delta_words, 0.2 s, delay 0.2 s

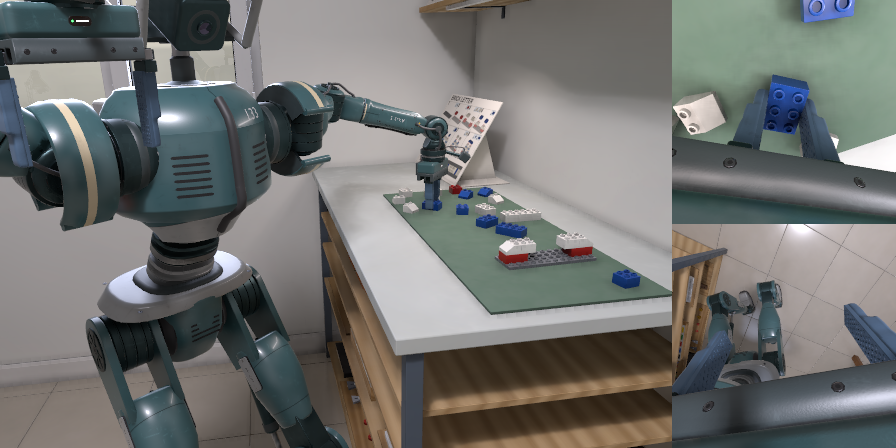R -235 72 495, 0 100 0, -70 0 -72, 110. L 254 403 1402, 0 100 -1, -53 -1 -85, 31. Base. Camera 1266, -1 31 95, 100 4 0

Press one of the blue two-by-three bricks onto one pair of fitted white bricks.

R right 0 L right 7 up 17 near 28 ccw 3 close 30 B500500500
